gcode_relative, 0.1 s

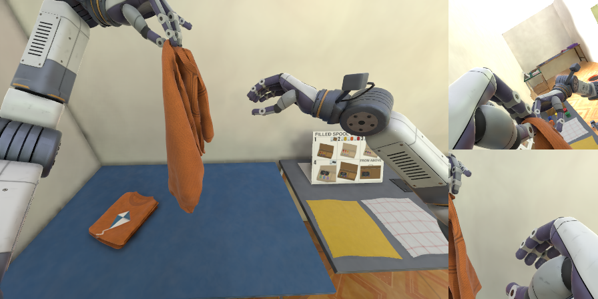R 537 -79 571, 22 85 -48, 77 15 62, 32, tips 15 23 124, 21 70 125, 4 70 125, -12 70 122, -27 72 109. L 535 108 700, -18 -65 -74, 0 75 -66, 0, tips 15 -36 125, 21 -50 126, 7 -48 126, -12 -47 122, -28 -88 110. Base. Head 0 34. Camera 138 0 700, 82 0 -57, 0 -100 0

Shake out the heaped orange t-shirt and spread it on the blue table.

T1 G91 G1 X-1.0 Y5.1 Z5.0 A2.1 B3.0 C-2.0 S31.2
T2 G91 G1 X0.5 Y-0.3 Z0.0 A0.0 B0.0 C0.9 S0.0
